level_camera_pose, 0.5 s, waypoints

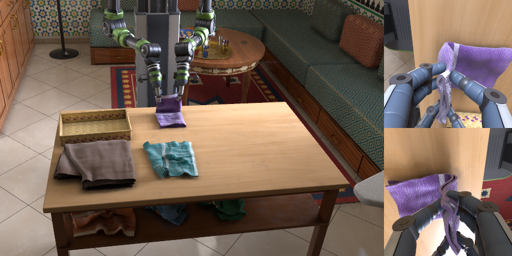R -114 941 1816, 15 99 7, -18 -4 98, 0, tips 0 -10 146, 12 7 148, -12 7 148. L -24 938 1833, -16 99 1, 20 4 -98, 4, tips 0 9 144, 12 -11 145, -12 -11 145. Base. Camera 1036, 3 52 85, 100 -5 0
R472735704515599507482496598000t500500500i500500500m500500500 L494734708484599501520504402004t500500500i500500500m500500500 B500500500

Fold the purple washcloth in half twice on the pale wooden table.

R473740695509594533484468594000t500509497i500492496m500491496 L496739699479594527520531407000t500498499i500502499m500501500
